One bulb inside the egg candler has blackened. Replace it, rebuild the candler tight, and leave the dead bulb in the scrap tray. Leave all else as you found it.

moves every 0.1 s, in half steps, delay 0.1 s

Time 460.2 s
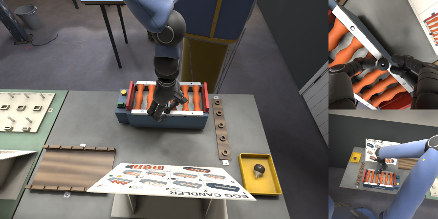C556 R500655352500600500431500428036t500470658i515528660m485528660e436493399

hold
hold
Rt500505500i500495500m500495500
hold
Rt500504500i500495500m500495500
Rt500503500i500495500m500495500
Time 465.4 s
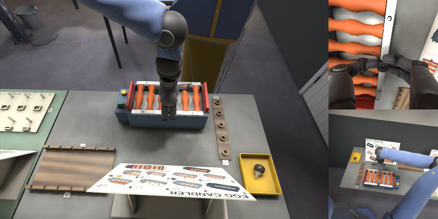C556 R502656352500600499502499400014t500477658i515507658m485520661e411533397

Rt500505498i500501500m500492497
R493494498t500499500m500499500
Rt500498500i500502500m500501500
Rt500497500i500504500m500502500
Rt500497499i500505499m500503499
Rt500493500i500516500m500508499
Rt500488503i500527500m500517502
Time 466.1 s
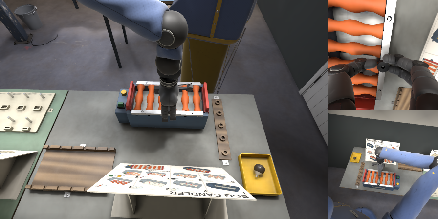C556 R501655352499600500500500400030t500470658i515516658m485527661e411533397

Rt500486511i500543514m500521515
Rt500478517i500536519m500522516
Rt500473513i500522513m500522511
Rt500482507i500512506m500514504
R504498502t500494501i500505502
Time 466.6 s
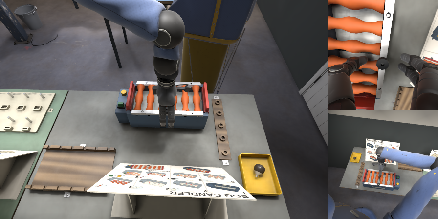C556 R500655351500600500500500400099t500438677i515559677m485559678e410533398

hold
Rt500500499
Rt500499500
hold
R503486500
R503470500
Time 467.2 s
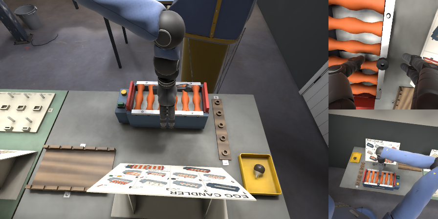C556 R500655352500600500500500400100t500438676i515561678m485560678e410532398

R503446503e499466514
R501426504e497452521
R488412513e483450536
R470406529e469448553
R450416543e454456569
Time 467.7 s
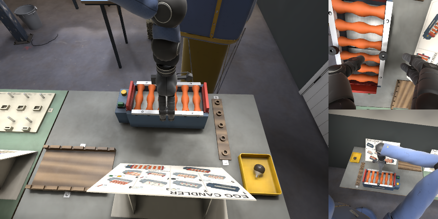C556 R498637353500600499500499400100t500438676i515561678m485560678e407519407

R433436558e440472581
R424450565503500500500e434482589
R422454565e434486594
R422454565e436490597
R423454567e439494603
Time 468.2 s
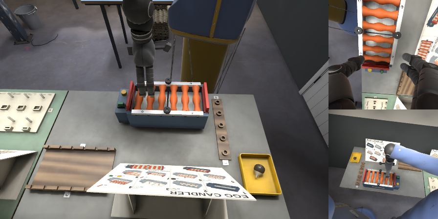C556 R478621370501600499500499400100t500438676i515561678m485560678e389513433

R424456565e446498602
R427458563e450504598
R436462555e465488594
R448470547e482464589
R460474537e494456576
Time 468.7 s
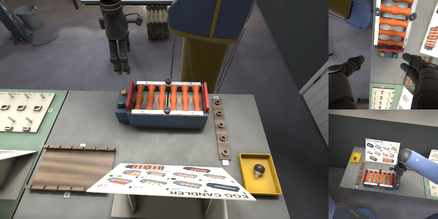C556 R458610386501600499500499400100t500438676i515561678m485560678e379508460

R470478529e498462562
R482486519e498478541
R492494509
hold
hold
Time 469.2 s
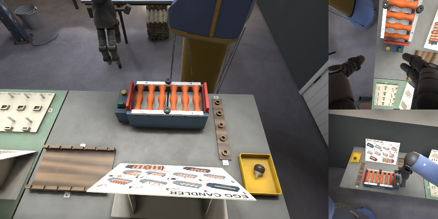C556 R452607392500600500500500400100t500438676i515561678m485560678e379502469

hold
R504496502
hold
R504494502
hold
